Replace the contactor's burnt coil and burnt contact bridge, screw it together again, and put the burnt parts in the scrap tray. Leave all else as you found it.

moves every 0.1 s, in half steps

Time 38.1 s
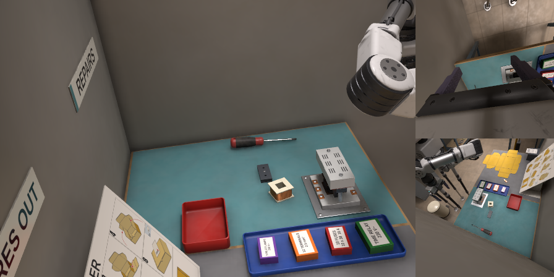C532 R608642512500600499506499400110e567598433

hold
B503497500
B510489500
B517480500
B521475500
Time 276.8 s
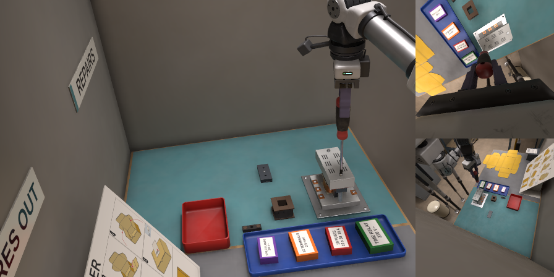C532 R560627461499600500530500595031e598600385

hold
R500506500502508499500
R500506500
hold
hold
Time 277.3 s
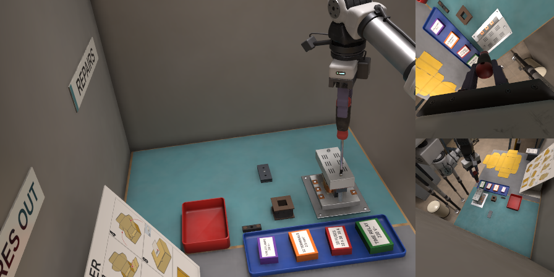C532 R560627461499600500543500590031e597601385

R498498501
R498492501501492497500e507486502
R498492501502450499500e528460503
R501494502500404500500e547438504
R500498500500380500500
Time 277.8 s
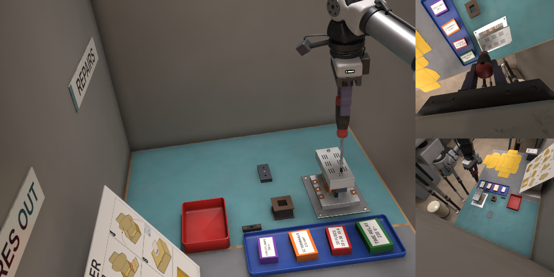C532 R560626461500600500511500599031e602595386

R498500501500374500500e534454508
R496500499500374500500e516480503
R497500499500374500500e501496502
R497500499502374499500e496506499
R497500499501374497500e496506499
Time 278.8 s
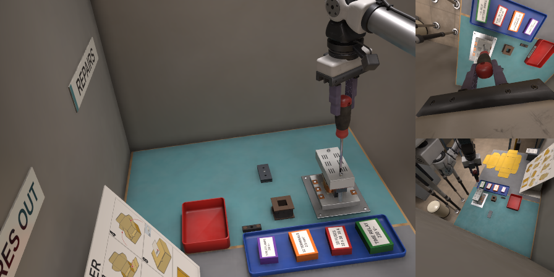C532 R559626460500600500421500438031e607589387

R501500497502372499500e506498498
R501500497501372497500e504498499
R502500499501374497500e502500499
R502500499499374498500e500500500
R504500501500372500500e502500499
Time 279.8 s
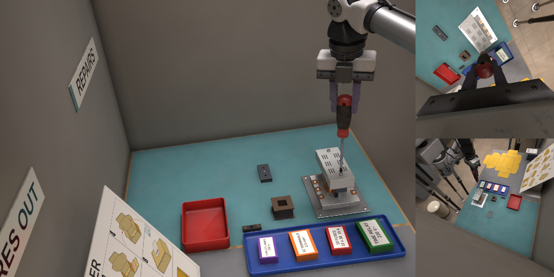C532 R560626460500600500596500472031e608588387

R500512500500476500500
R500510500500544500500
R497508499500596500500e460554488
R497506499500622500500e453564490
R497506499500628500500e464550493
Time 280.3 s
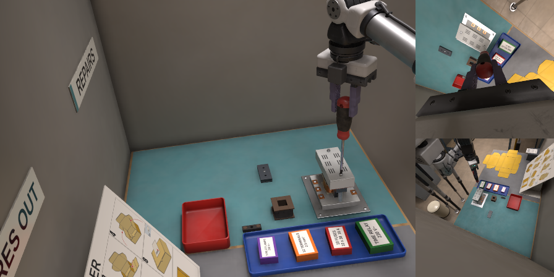C532 R560627460500600499564500423031e602595385

R497506499501630502500e480532496
R496506499500628500500e491514499
R496506501500628500500e497506499
R496506501500630500500e498502501
R497506503501630502500e500502500
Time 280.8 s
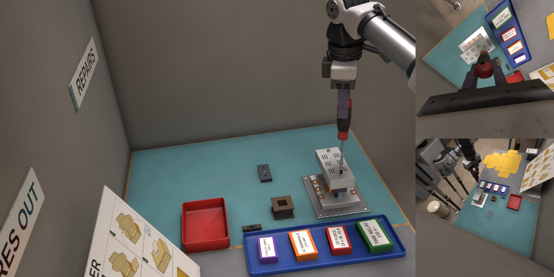C532 R559627460500600500458500409031e599599385

R497506503500628500500e502498499
R497506503500628500500e502498499
R499506503500630500500e495510497
R501506502503630501500e493514498
R501506502503630501500e496510499
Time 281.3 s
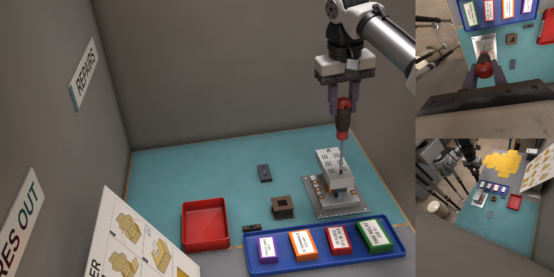C532 R559627460500600500400500498031e599599386

R501506504500628500500e499502498
R501506504500628500500e500500500
R501506504500630500500e502498499
R501506502502630499500e504500499
R503506501502630499500e501504497
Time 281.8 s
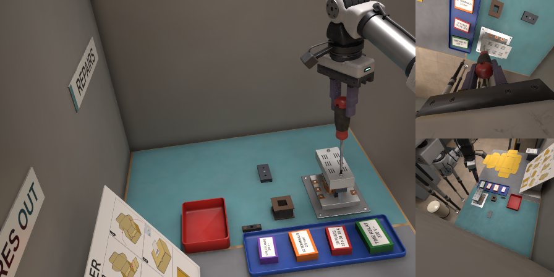C532 R559627461500600500455500589031e599598386

R502506499502628499500e501506497
R502506499500628500500e499506498
R502506499500620500500e501504497
R500506500500580500500e501502497
R500506500502534499500
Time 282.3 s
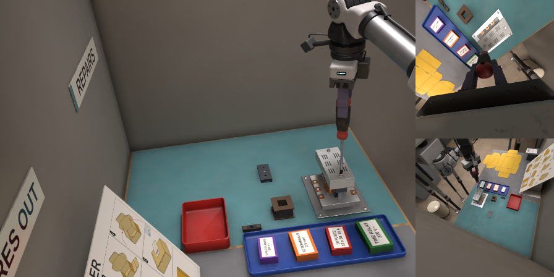C532 R560627461500600500542500591031e599599385

hold
hold
R499498503
R499494503500494500500
R499492503500452500500e522466503
R498494501502404499500e546440506
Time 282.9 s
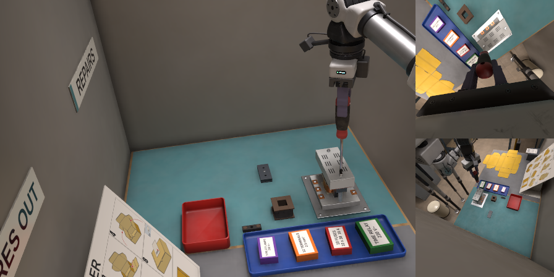C532 R560626461500600500531500595031e600596386

R499496498502378499500e542448507
R498500501502374499500e521474506
R496500501500374500500e505492503
R497500499499374498500e501494502
R499500498499374498500e503494501
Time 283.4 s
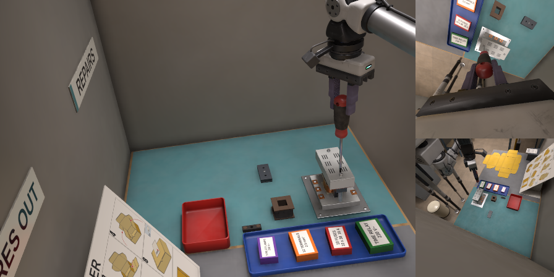C532 R559626461500600500430500571031e606589387

R499500498499374498500e497504499
R499500498500372500500e497506499
R497500497500372500500e499504498
R499500496500374500500e502500499
R501500497502374499500e501502497
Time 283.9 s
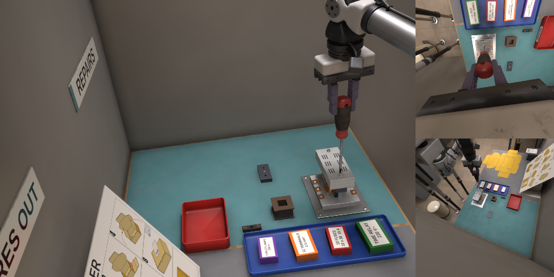C532 R559626460500600500405500468031e606589387

R501498497502372499500e502500499
R501500497501372497500e502500499
R502500499499374498500e503498501
R502500499499374498500e504496501
R502498499500374500500e506494500
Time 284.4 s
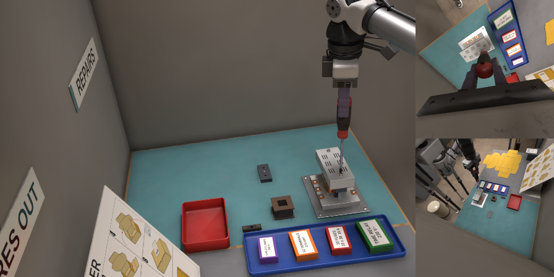C532 R559626460500600500488500401031e607589387

R502500499500372500500e506496498
R503500501500372500500e504496499
R503500501502372499500e502500499
R503498501502374499500e502500499
R503500501502382499500e503498501
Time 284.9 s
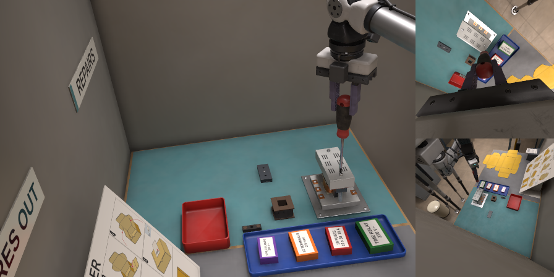C532 R560626460500600500584500446031e608588387

R503506501499422498500e496504499
R500512500500476500500e484522495
R497510499500544500500e470542491
R497508499500596500500e461554491
R497506499500622500500e458558493
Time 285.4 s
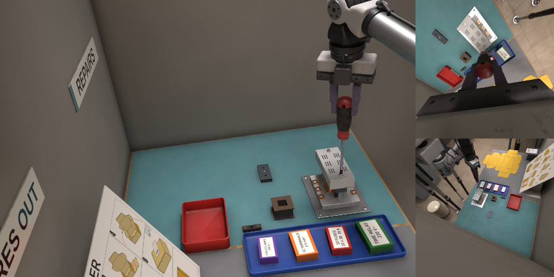C532 R560627460500600500585500448031e603594385

R497506499500628500500e472540497
R497506499500630500500e489518497
R498506501500630500500e499504498
R496506501500628500500e502498499
R496506501500628500500e502500499
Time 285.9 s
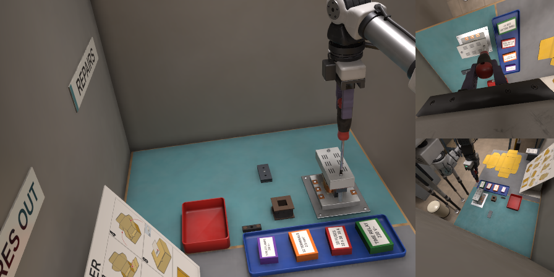C532 R559627460500600499491499400031e600599385

R496506501500630500500e498502501
R499506503501630502500e499504498
R499506503500628500500e497504499
R499506503500628500500e498502501
R499506503500630500500e500500500
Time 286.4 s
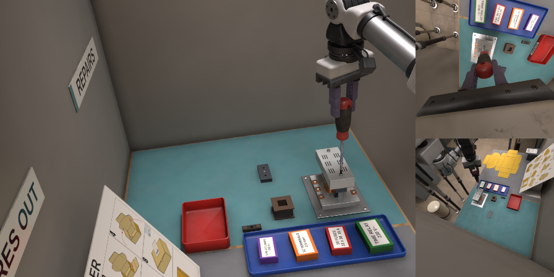C532 R559627460500600500406500465031e599599386

R499506504500630500500e502498499
R501506504500630500500e497506499
R501506502500628500500e495510497
R501506502502628499500e497510497
R501506502502630499500e499506498
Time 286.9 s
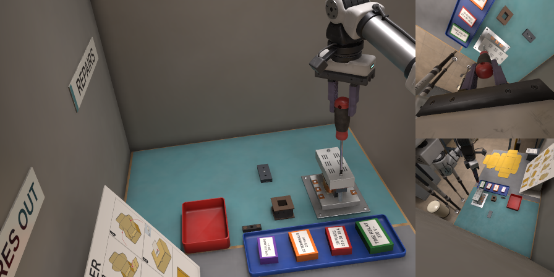C532 R559627461500600500428500569031e598599386

R503506501500630500500e501502497
R503506501500630500500e503500497
R502506499500628500500e505500496
R502506499502620499500e493516498
R500506500502580499500
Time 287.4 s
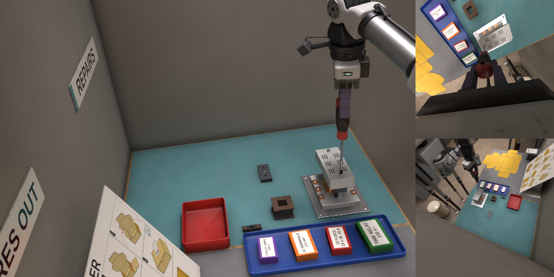C532 R560627461500600500529500596031e598600385

R500506500
hold
hold
R500498500e509488501
R498492501500494500500e518472503
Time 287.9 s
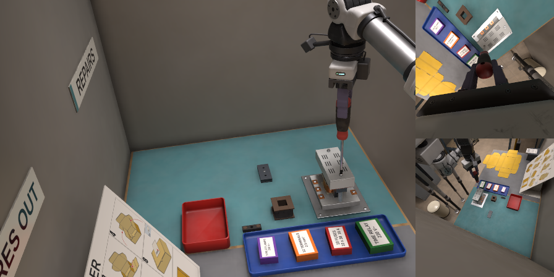C532 R560627461500600500543500590031e598601385

R499492503500452500500e535452503
R499494503500404500500e549434507
R498498501502378499500e544444507
R498498501502374499500e522472503
R497500499500374500500e504494501
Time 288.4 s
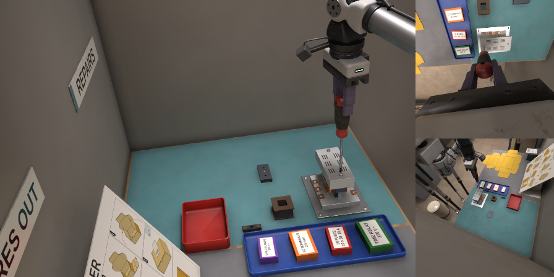C532 R559626461500600500467499595031e606589387

R497500499499374498500e498500501
R497500499499374498500e498500501
R499500498500374500500e500500500
R499500498500372500500e497506497
R499500498502372499500e497508497
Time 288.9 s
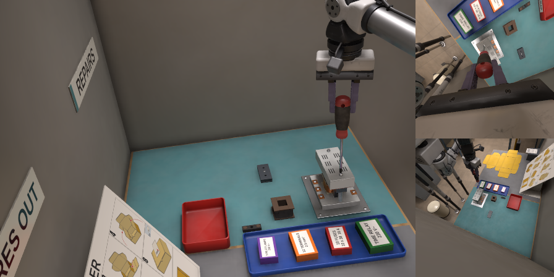C532 R559626461500600500401500512031e606589387

R499500498501374497500e499504498
R499500496499374498500e504496501
R501498497499372498500e506494500
R501500497500372500500e506496500
R502500499500374500500e504500499
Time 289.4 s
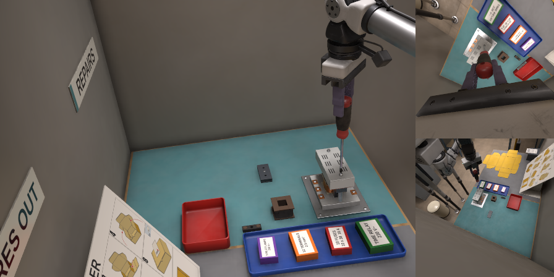C532 R559626460500600500437500422031e607589387

R502500499500374500500e502500499
R502498499500374500500e501500497
R502500499502372499500e502500499
R504500501501372497500e504498499
R504500501501374497500e504496501
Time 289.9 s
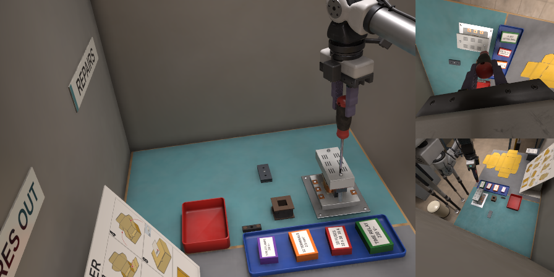C532 R560626460500600500553500415031e608589386

R503498501500374500500e505492503
R501500502500382500500e503496501
R501506502500422500500e500500500
R500512500500476500500
R499510498500544500500
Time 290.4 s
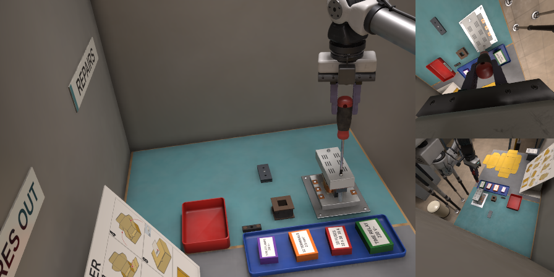C532 R560627460500600500597500476031e608588387

R497508499500596500500e463552489
R497506499500622500500e455560491
R497506499500628500500e467548494
R497506499500628500500e480528498
R496506499500628500500e493512498
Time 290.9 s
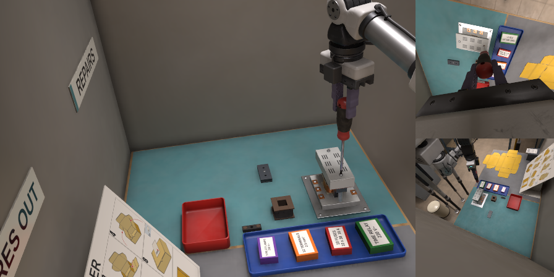C532 R560627460500600499535500406031e600599385

R496506501500628500500e497506499
R496506501500630500500e498504501
R497506503500630500500e500500500
R497506503500628500500e501500497
R499506503501628502500e502498499
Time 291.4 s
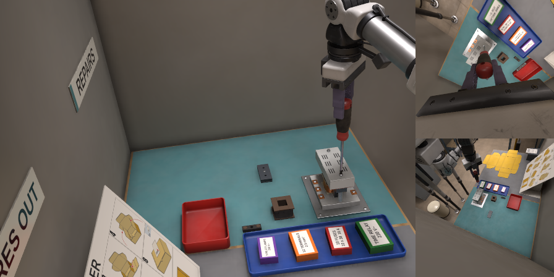C532 R559627460500600499431500428031e599599386

R499506503503628501500e504500499
R499506503500630500500e502500499
R499506504500630500500e498502501
R501506504500628500500e493510498
R501506502502628499500e495510497
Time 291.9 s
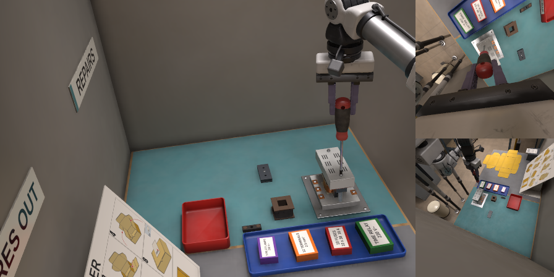C532 R559627461500600499405500531031e599599386

R501506502502630499500e499506498
R503506501500630500500e503502497
R503506501501628502500e503502497
R502506499500628500500e501504497
R502506499500628500500e499506498
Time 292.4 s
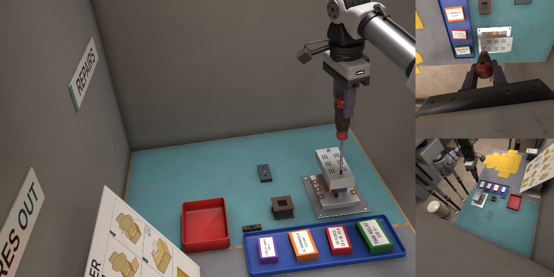C532 R560627461500600500487500599031e599599386

R502506499500620500500e502502499
R500506500500580500500e501502497
hold
hold
R500506500502502499500
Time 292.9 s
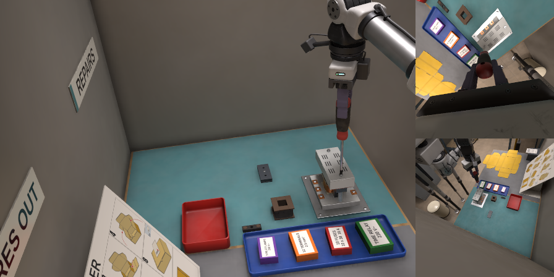C532 R560627461500600500543500590031e599599385

hold
hold
R498498501
R498492501500492500500
R499492503500450500500e525462505
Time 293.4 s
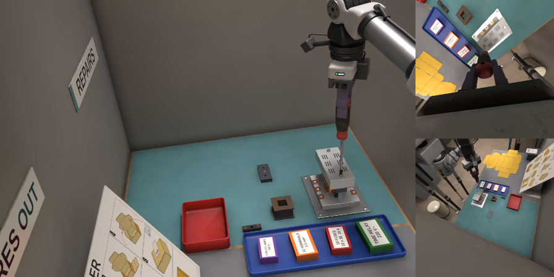C532 R560627461500600500542500591031e599599385

R499494503500404500500e547436508
R498498501502380499500e540446508
R498498501502374499500e520476504
R497500499500374500500e505492503
R497500499499374498500e503496501
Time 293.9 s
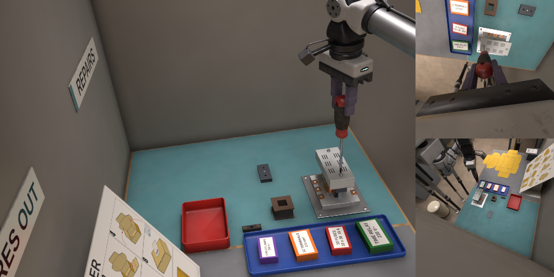C532 R559626461500600500447500585031e606590387

R497500499499374498500e503494501
R499500498500372500500e504496501
R499500498500372500500e504498499
R499500498502374499500e501502497
R499500498501374497500e499502498
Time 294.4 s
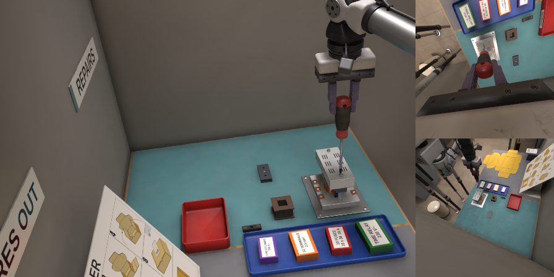C532 R559626461500600500401500490031e607589387

R499500496499372498500e495508497
R501500497499372498500e502500499
R501498497500374500500e501502497
R502498499500374500500e501502497
R502500499500374500500e502500499
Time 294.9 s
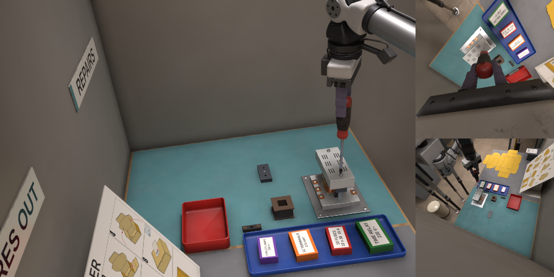C532 R559626460500600500466500406031e607589386

R502502499500372500500e506496500
R504500499502372499500e506496500
R504498501502374499500e504498499
R503498501501374497500e500498500
R501500502501372497500e500498500
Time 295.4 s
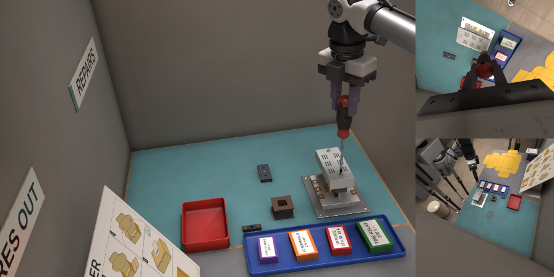C532 R560626460500600500570500429031e608588386

R501502502500380500500e503498501
R502510499500422500500e497510497
R502516499500478500500e485526492
R500512500500544500500e470542491
R497512499500594500500e463552491
